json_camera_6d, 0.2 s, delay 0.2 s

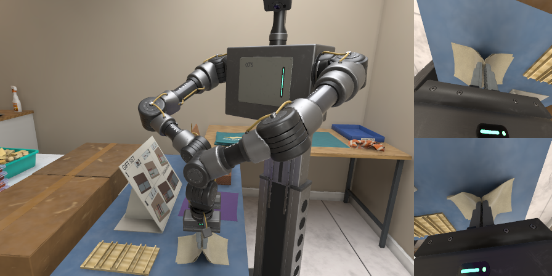R -9 312 935, -2 100 9, 100 2 -5, 3. L -15 337 847, 0 90 44, -100 -3 5, 7. Base. Camera 622, 1 -96 -27
{"right": {"position": [-0.009, 0.312, 0.935], "rotation": [0.052, -0.089, 0.995, 0.999, 0.022, -0.050], "gripper": 0.003}, "left": {"position": [-0.015, 0.337, 0.847], "rotation": [-0.060, 0.441, -0.896, -0.998, -0.029, 0.053], "gripper": 0.007}, "base": [0.000, 0.000, 0.000]}

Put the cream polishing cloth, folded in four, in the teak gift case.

{"right": {"position": [-0.008, 0.228, 0.912], "rotation": [0.052, -0.093, 0.994, 0.998, 0.024, -0.050], "gripper": 0.000}, "left": {"position": [-0.014, 0.253, 0.823], "rotation": [-0.055, 0.439, -0.897, -0.998, -0.025, 0.049], "gripper": 0.007}, "base": [0.000, 0.000, 0.000]}
